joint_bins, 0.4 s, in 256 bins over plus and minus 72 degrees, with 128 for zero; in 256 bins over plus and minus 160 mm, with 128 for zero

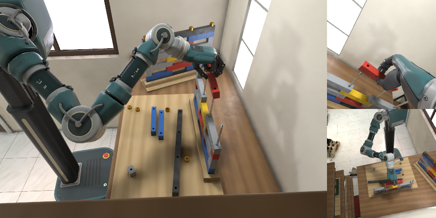R joints 47 42 -32 104 22 -75 41, 667 -235 328, 37 -6 -93, 92 -13 38, 18, tips 15 32 124, 24 64 125, 6 64 125, -11 43 56, -22 42 51. Torso joints 769. Base. Camera 417 -797 743, 11 71 -70, 99 -17 -2

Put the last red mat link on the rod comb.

136 125 125 121 137 118 121 7 128 128 128 128 128 128 128 128 128 128 128 128 128 128 128 128 128 128 128
